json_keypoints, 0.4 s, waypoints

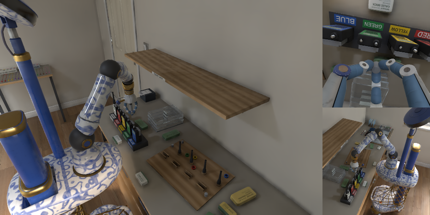R 424 295 187, 1 0 -100, 34 94 0, 10, tips 0 -14 146, 11 7 146, -10 6 146. Base. Camera 15 -806 915, 43 74 -51, 86 -52 -2
{"arm": {"points": [422.4, 295.5, 307.4, 418.9, 281.2, 187.3, 429.1, 309.3, 187.4], "thumb": [0.0, -14.0, 145.9], "index": [11.3, 6.6, 146.0], "middle": [-10.3, 5.8, 146.1]}, "base": [0.0, 0.0, 0.000]}

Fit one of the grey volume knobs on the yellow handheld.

{"arm": {"points": [389.9, 343.3, 298.4, 386.1, 333.6, 178.4, 393.7, 352.1, 178.4], "thumb": [0.0, -2.0, 139.8], "index": [-3.7, -2.2, 136.1], "middle": [4.3, -2.5, 137.3]}, "base": [-0.1, -0.1, 0.000]}
